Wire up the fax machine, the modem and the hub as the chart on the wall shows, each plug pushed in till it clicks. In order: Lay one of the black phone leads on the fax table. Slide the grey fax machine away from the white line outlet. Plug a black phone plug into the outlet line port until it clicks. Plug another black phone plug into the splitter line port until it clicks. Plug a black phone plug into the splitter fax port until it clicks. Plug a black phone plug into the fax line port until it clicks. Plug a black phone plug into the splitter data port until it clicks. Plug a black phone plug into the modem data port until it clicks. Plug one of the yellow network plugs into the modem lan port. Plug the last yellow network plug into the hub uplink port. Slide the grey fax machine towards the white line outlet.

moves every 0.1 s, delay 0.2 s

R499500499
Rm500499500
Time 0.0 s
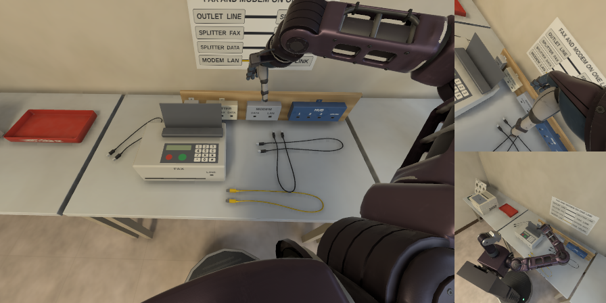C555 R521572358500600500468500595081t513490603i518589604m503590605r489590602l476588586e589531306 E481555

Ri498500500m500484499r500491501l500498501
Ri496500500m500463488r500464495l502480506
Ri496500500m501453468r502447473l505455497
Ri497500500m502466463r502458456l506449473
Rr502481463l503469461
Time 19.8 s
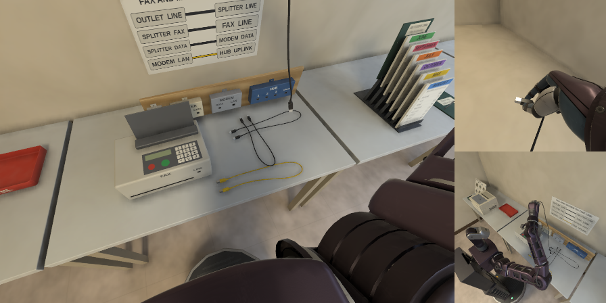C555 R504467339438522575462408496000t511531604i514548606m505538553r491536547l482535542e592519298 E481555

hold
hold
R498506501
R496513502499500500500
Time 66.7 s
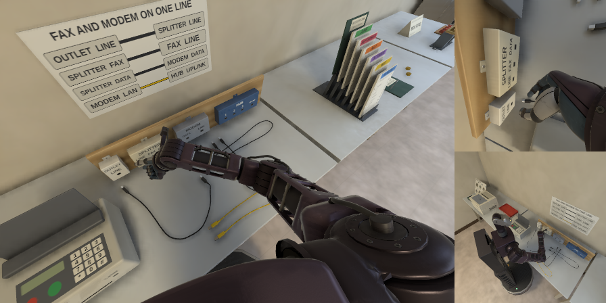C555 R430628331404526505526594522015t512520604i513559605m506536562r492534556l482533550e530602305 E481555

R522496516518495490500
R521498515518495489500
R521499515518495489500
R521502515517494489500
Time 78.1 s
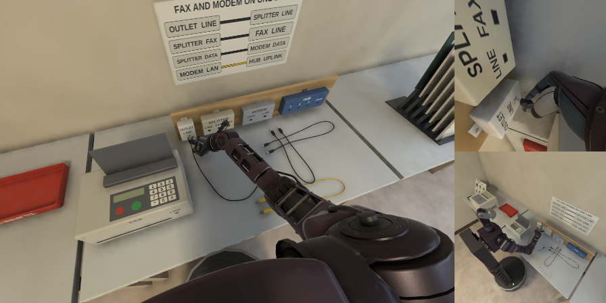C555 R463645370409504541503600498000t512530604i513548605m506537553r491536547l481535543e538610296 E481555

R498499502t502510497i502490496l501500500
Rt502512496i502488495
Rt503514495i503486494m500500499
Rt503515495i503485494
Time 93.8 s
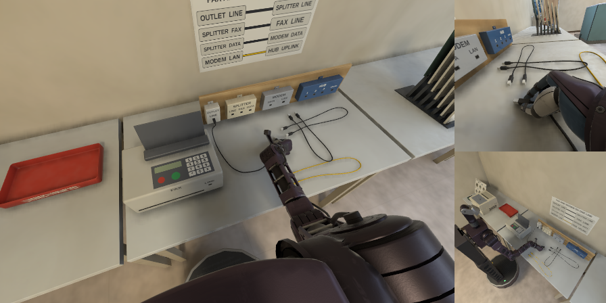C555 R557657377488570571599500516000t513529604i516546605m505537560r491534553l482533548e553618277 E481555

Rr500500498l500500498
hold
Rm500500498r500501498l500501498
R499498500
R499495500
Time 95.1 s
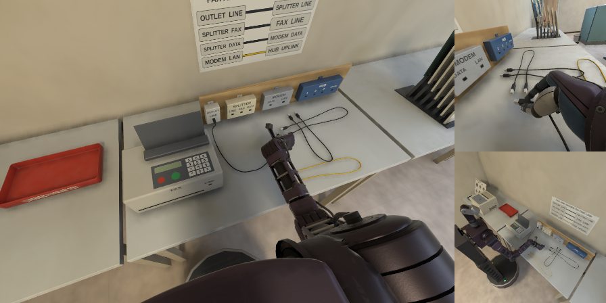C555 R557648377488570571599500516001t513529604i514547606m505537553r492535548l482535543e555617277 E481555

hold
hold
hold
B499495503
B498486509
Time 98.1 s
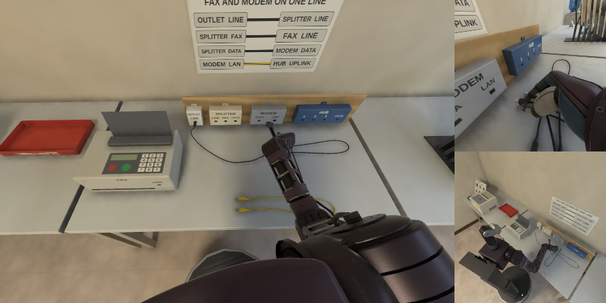C555 R557646377488570571599500516001t513529605i514547606m505537553r492536547l482535543e556617277 E481555

R488499500499501509500
R480499500498501513500
R472498500498502516500
R467498501497502519500
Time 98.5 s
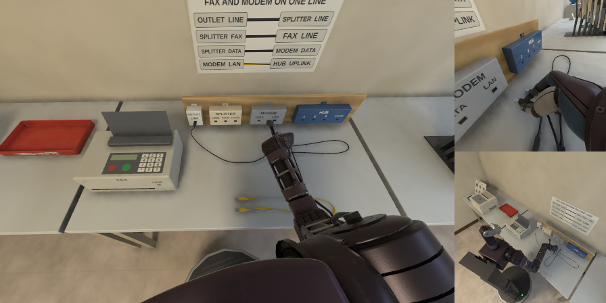C555 R554646377484569570599508515001t513529605i514547606m505537553r492536547l482535543e555617277 E481555

R466498501497502521500
R466498501497502522500e484500506
R468498501497502521500e486500505
R469498501497502521500e492499507
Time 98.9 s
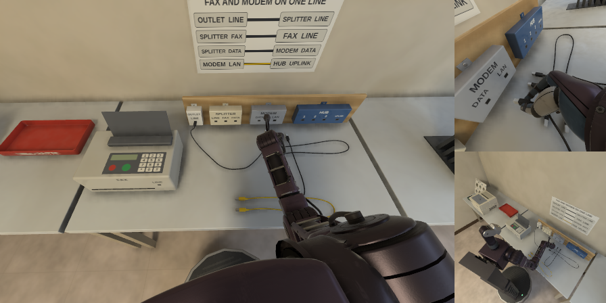C555 R542646378468566569594533512001t513529605i514547606m505537553r492536547l482535543e548618279 E481555

R469499501497502521500e496498507
R469499501497502521500e501497507
R470499501497503521500t501511497i501489496e501497507
R471499501497502521500t501513496i501487495e498498505
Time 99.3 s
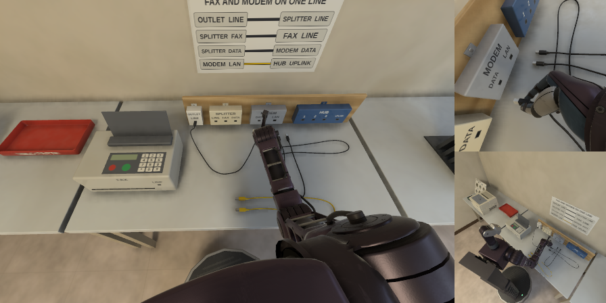C555 R530645378453557568581558507001t513529605i514547606m505537553r492536547l482535543e544618281 E481555

R470500501497502521500t501510497i501489496e499498505
R470499501498502521500t501509497i502490496e499497505
R469500501498502521500t501508497i501491497e502497506
R469500501497502521500t502511496i502489496e498498505
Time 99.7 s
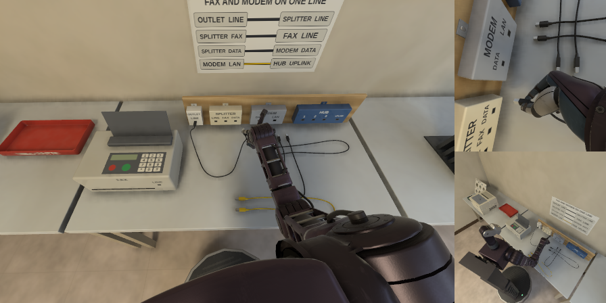C555 R519645379442545567563578503000t513529605i513547606m505537553r492536547l482535543e544617283 E481555

R468500502497502521500t502513496i502488496e492499504
R467500503497502521500t502514495i503486494
R465500503497502521500t501508498i502491497m500501499
R465501504497502521500
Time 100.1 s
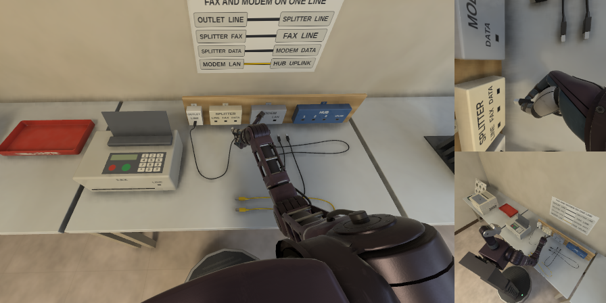C555 R507644380433530568540592498000t513529604i514547606m505537553r492536547l482535543e543616285 E481555

R468501505498502518500
R473501506498502515500m500500501
R480502505499502512500t502510497i501489496
R487501505499501509500t502509497i501491496
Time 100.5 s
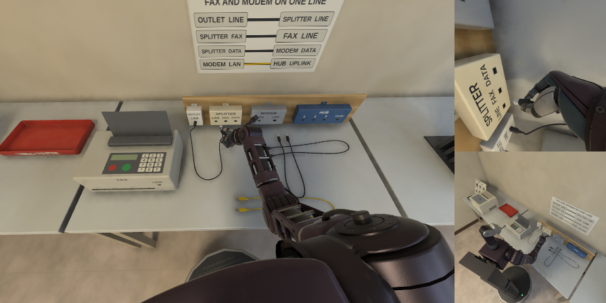C555 R494644382429515569515599494001t513529605i515547606m505538553r492536547l482535543e535615287 E481555

R492502503499500506500
R497501503500500504500
Ri500491497
hold
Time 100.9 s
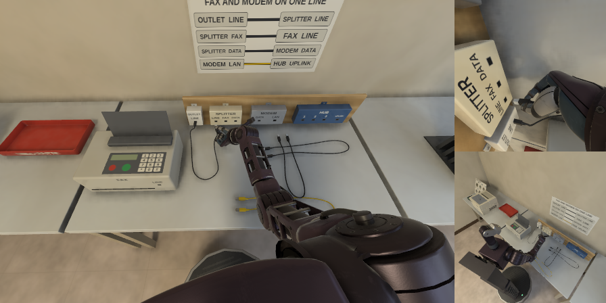C555 R490645384429508570504600492001t513529604i515547606m505538554r492536547l482535543e532614289 E481555

hold
hold
hold
hold
hold
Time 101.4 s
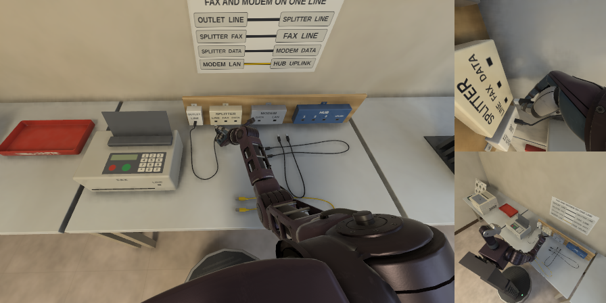C555 R490645384429507570502600493001t513529604i513547606m505538554r492536547l482535543e532614289 E481555

R498499503500502500500
R497498506500504499500
R497498508501506499500
R498499508501506498500
R498499507
R499499506
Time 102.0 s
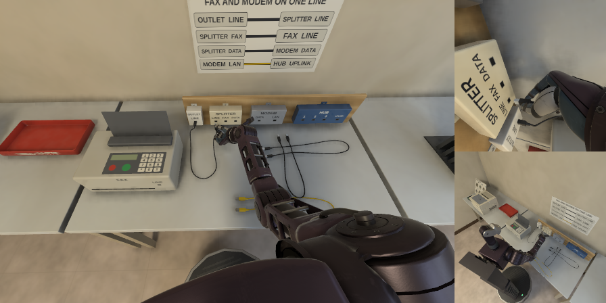C555 R489645386431507572503600493001t513529604i513547606m505538554r492536547l482535543e530613290 E481555

R499499504
R500499504
R500499503t501508498
R500499503
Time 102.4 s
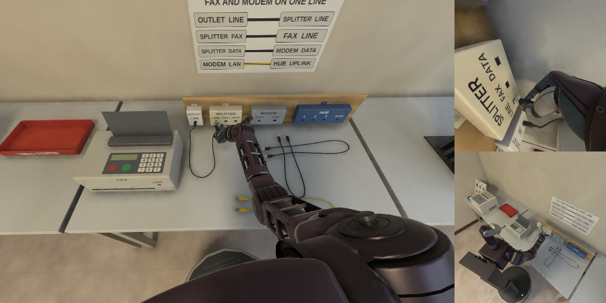C555 R489645389434508575504600493001t513529604i513547606m505538554r492536547l482535543e528612292 E481555

Rt501509497i502489496
Rt502511497i502488496m500500499
Rt503512496i503486495
Rt503514495i503484493
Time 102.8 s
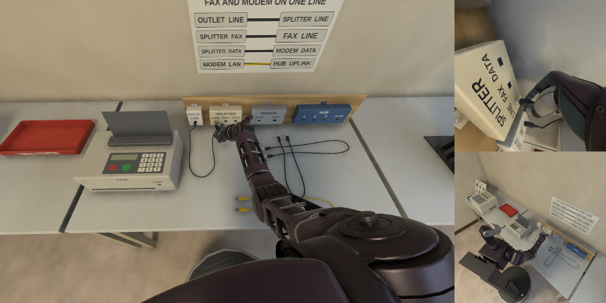C555 R489645390434508575504600493001t512530604i513547606m505538554r492536547l482535543e528612293 E481555

Rt503515494i503482492
Rt503517493i502481491
hold
hold
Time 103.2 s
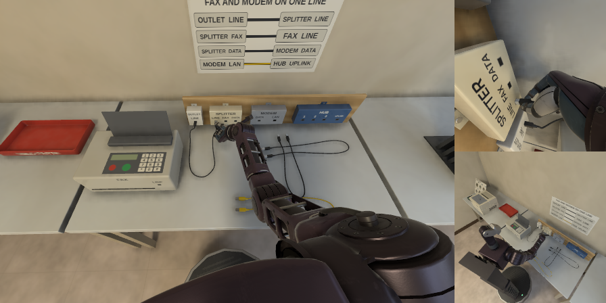C555 R489645390434508575504600493000t512530604i514547606m505538553r492536547l482535543e528612293 E481555

R499499502499500500500
R499498504497500500500
R499497506496501500500
R499496507497501500500
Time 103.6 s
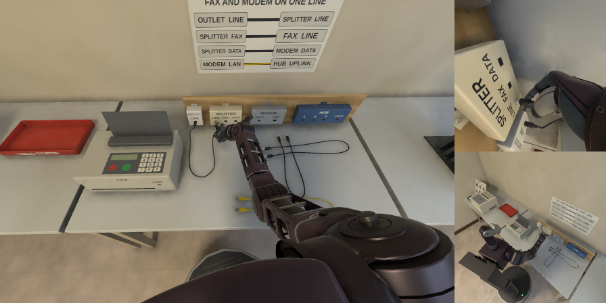C555 R489645390434508575504600493000t512530604i514547606m505538553r492536547l482535543e528611293 E481555

hold
hold
R499498503500500500500
hold
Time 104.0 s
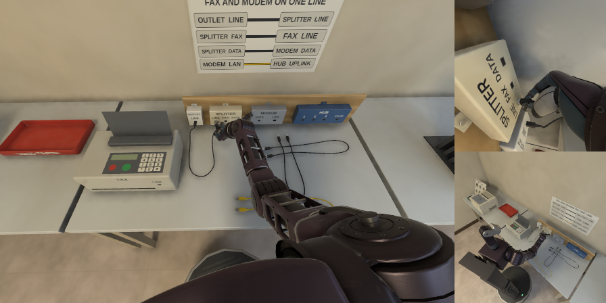C555 R489644392435511575504599488000t511531603i514548606m505538553r492536547l482535543e528610296 E481555

hold
R498499503502507500500t503517494i503479491
R498499502503513500500
R497498502503518500500e485506487
R497498502503519500500t504518493i504478490e486504489
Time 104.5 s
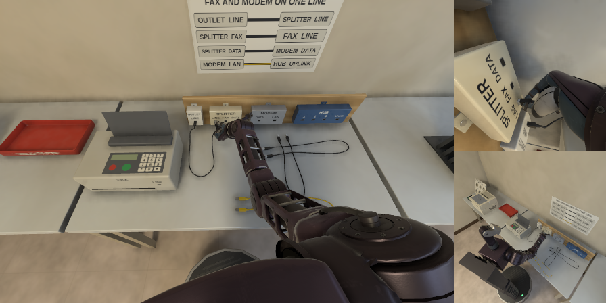C555 R489644392438511578503599488000t511531604i514548606m505538553r492536547l482535543e527610295 E481555

R497498502503519499500e486502491
R497498503503519499500
R498497504504520500500
R498498503504519500500
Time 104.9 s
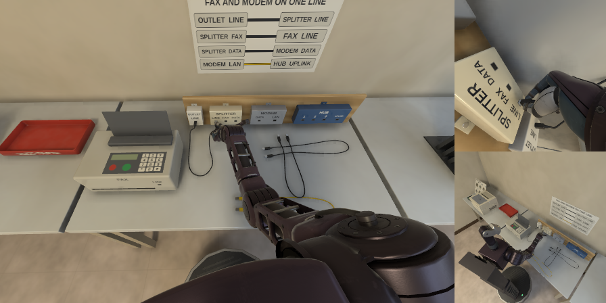C555 R489644392457509590501600491000t510532604i513548606m505538553r492536547l482535543e522612290 E481555

R498498502503513500500
hold
R501498503
hold
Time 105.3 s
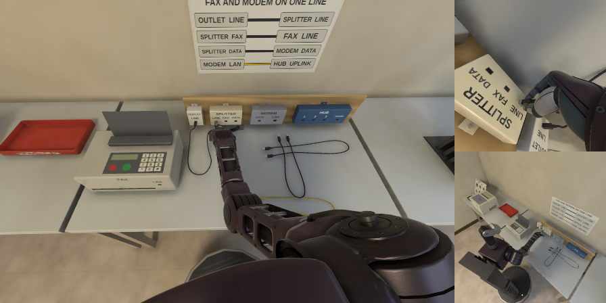C555 R489644392476506597500600494000t510532604i513548606m505538553r492536547l482535543e511611286 E481555

hold
R502497506499501500500t506525488i506470484
R502496509497501500500t506527486i507468482
R502495511496501499500
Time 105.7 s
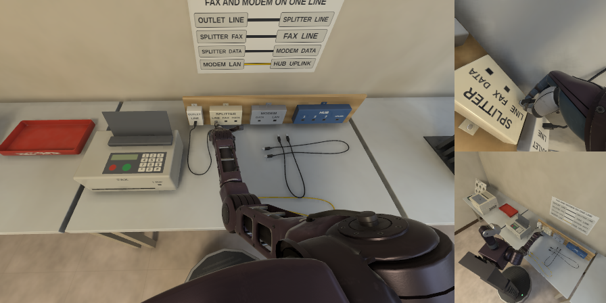C555 R489644392476506597500600494000t510532604i513548606m505538553r492536547l482535543e509610286 E481555

R502495513496500499500
R502496513497500500500i507467481
R502496514498501500500t507526487
R501496514498501500500
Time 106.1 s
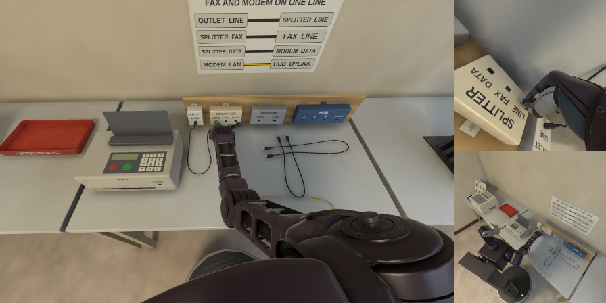C555 R489644394476512596500599488000t509533603i513549606m505538553r492536547l482535543e509609289 E481555

R500496514
R501496511
hold
hold
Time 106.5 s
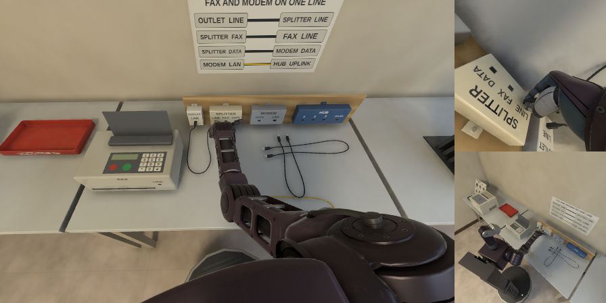C555 R489644395476515596500599485000t509534603i513549606m505539553r492536547l482535543e509607292 E481555

R501497507
R500498505
R500500502
R500501500
R500501499
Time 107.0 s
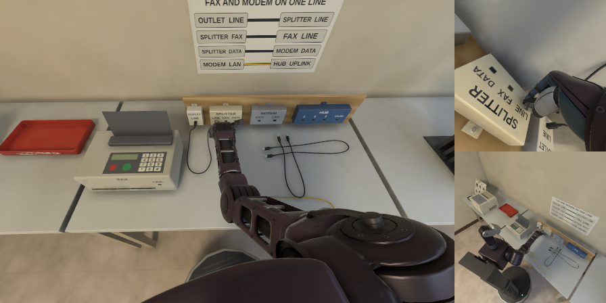C555 R489644394476515596500599485000t509533603i513549606m505539553r492536547l482535543e509607291 E481555

R500501498
hold
hold
R500500498t506521491i505474487m500500499r500501499l500501499
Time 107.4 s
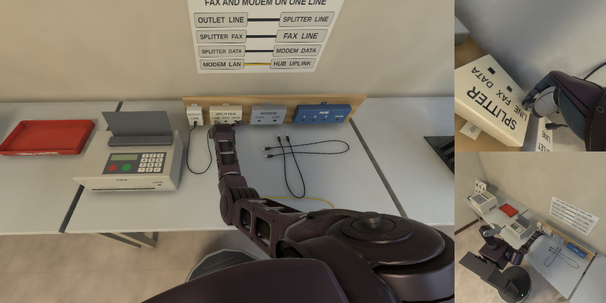C555 R489644393477514596500599486000t509532603i514548606m505538553r492536547l482535543e508608289 E481555

Rt505513496i503482493
R500500497
hold
Rt505516494i503481492
Rt505520492i504478490m500500501r500499500
Rt505522491i504475488
Rt506525489i505472486
Rt506528487i505470483l500499501
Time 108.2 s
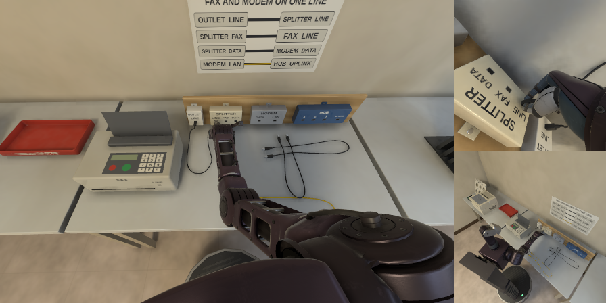C555 R489644393477514596500599486000t510531604i514547606m505538552r492536546l481536542e508608289 E481555

Rt506524489i505473486m500499501r500500501
Rt504511495i502488494m500500502r500498502l501498502
Rt503495500i499505499m500500506r500499504l501498504
Rt503490500i499511499m500499509r500499505l501498506
Rt503489501i499512499m500499509r500499504
Rr500500502l500500503
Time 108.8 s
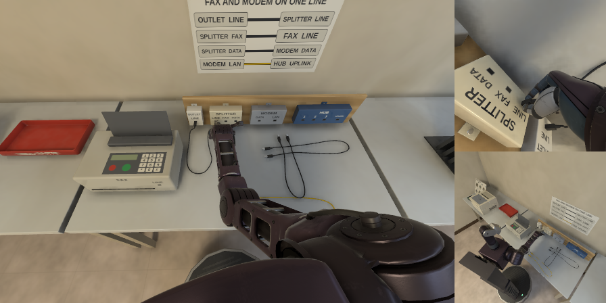C555 R489644393477514596500599486002t511528604i513549605m505538556r492535550l482533545e508608289 E481555

Rt501497500i500503500m500500504r500500502
Rm499501503l500500501
R501500498t500501500m499501503r500500502
R505500495
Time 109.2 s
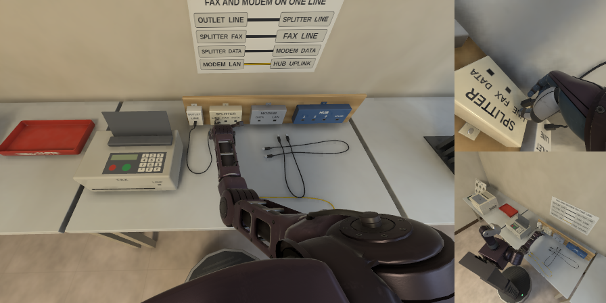C555 R489644393477514596500599485015t513520604i513559605m506536562r492534553l482533549e508608289 E481555

R510500491e508509491
R515500487m500501500r500500501e513513486
R520497482501499499500m500500499e520517482
R524494479502496497500m500500498e528519478
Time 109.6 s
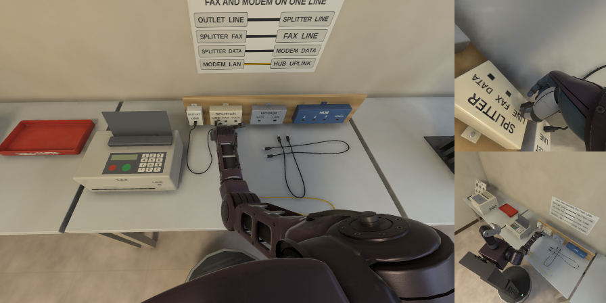C555 R492645390477514596500599485015t513520604i513559605m505537565r492534555l482533550e509610287 E481555

R528484479505492494500e540520480
R530473482507488491500e546517483
R530464486509486489500e544512488
R528461489510485489500
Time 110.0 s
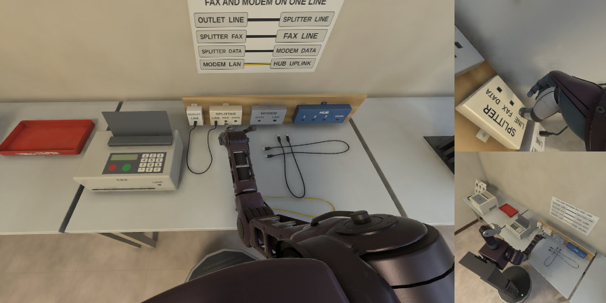C555 R501641383472512595506599489015t513520604i513559605m505537563r492534556l482533550e519616279 E481555

R526463492510484488500
R524467493510484488500
R522472495510484488500
R521475496510484489500
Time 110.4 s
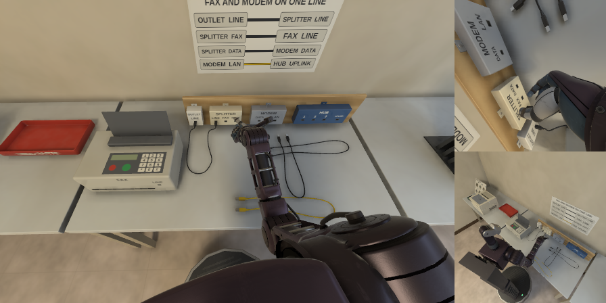C555 R511627379455507589521598503015t513520604i513559605m505537563r492534556l482533550e534620276 E481555

R520478497510484488500
R520481497510485488500
R519484497510485488500
R518486497510485489500e543486501
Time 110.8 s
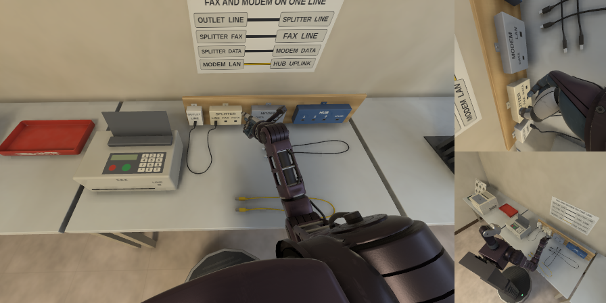C555 R518618377438505579533592521015t513520604i513559605m505537563r492534556l482533550e549619276 E481555

R517487498510484489500
R517489498510484489500
R516490498510484488500
R516492498510485488500
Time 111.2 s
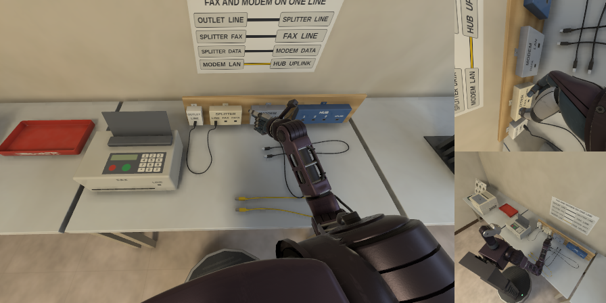C555 R525613376425506565540582540015t513520604i513559605m505537563r492534556l482533550e565614277 E481555

R516493499510485488500
R516495499510485488500
R515496499510484488500
R514498499509484488500
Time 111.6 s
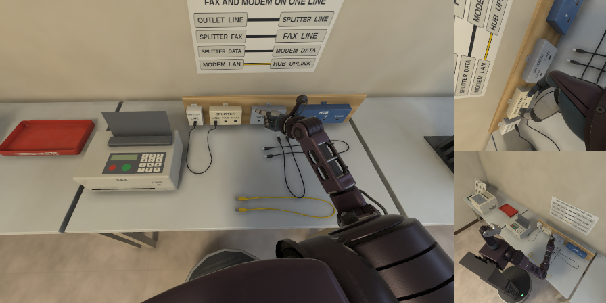C555 R531610375414511550543570558015t513520604i513559605m505537563r492534556l482533550e578607277 E481555

R514500499509485489500
R514501499509485489500
R515502499510485488500
R515504499510484488500
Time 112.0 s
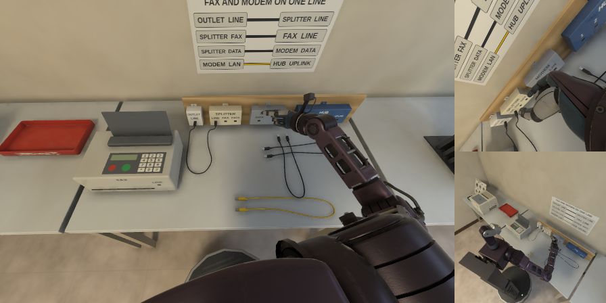C555 R536610374408519534539556574015t513520604i513559605m505537563r492534556l482533550e588598278 E481555

R514506498510484488500
R513507499510484488500
R513509499510485488500
R513511499510485488500
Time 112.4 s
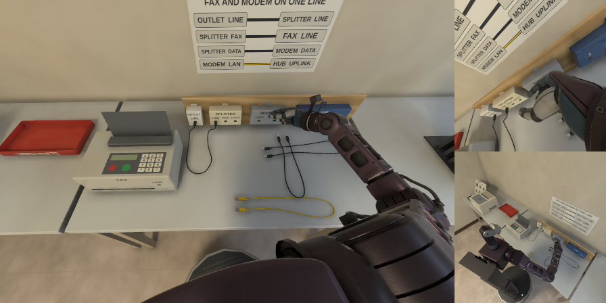C555 R541612373406528520531542585015t513520604i513559605m505537563r492534556l482533550e593591279 E481555

R513515498510484488500
R513517498510484487500
R513521498510484488500
R513524498509485488500
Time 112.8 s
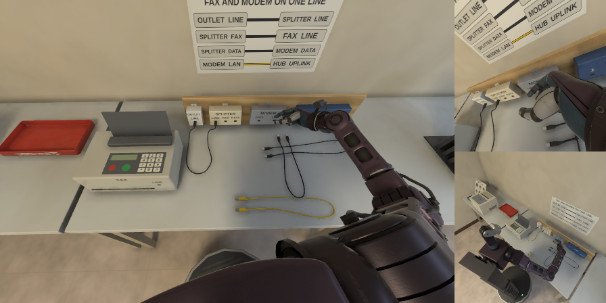C555 R547618372410542504516525596015t513520604i513559605m505537563r492534556l482533550e592592281 E481555

R513529498509485488500
R513534498510485487500
R510537497509486488500
R507537497508487490500
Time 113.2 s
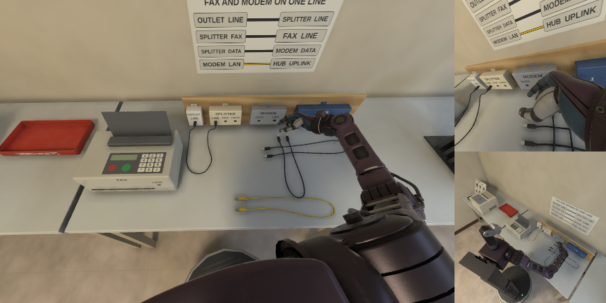C555 R553628372417556493500512599015t513520604i513559605m505537563r492534556l482533550e588594284 E481555

R503532497506490492500
R501524498505492493500
R499517498504495495500
R498510498502496496500
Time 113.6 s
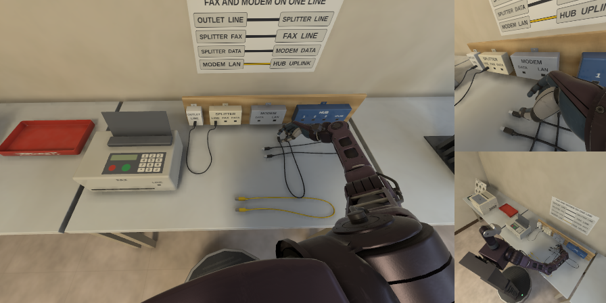C555 R556641370426566487485503599015t513520604i513559605m505537563r492534556l482533550e582596290 E481555

R498505499501498498500
hold
R499501499
hold
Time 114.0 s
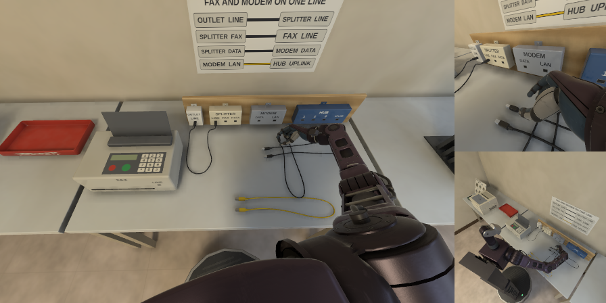C555 R556645370430569485480501598015t513520604i513559605m505537563r492534556l482533550e579597292 E481555

hold
hold
R496501499
R491504498501501500500
R486508497501502500500
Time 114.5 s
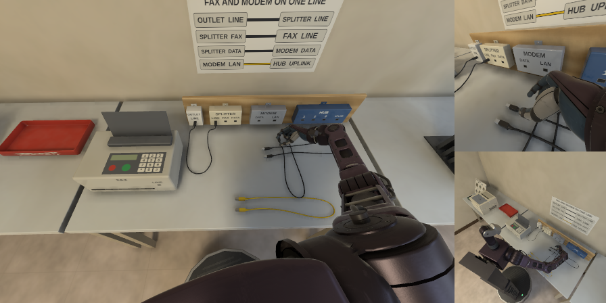C555 R556645370430570485481501598015t513520604i513559605m505537563r492534556l482533550e579597292 E481555

R483512497501503500500
R482514497501503499500
R482516497500503499500
R485515497500503500500
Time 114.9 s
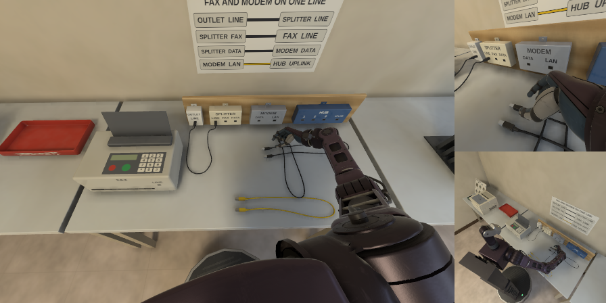C555 R551649370429570488483500599015t513520604i513559605m505537563r492534556l482533550e578599290 E481555

R490513498
R495511498
R497508500
R498505500
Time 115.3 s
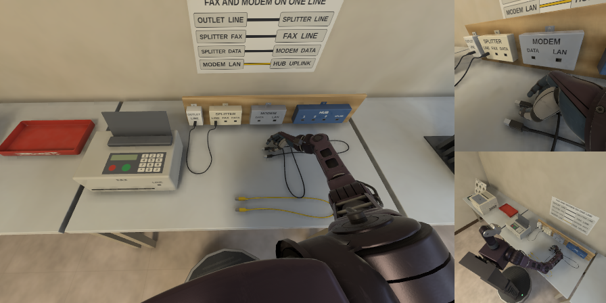C555 R546654369429570490486500599015t513520604i513559605m505537563r492534556l482533550e575603288 E481555

R499503500
hold
hold
hold
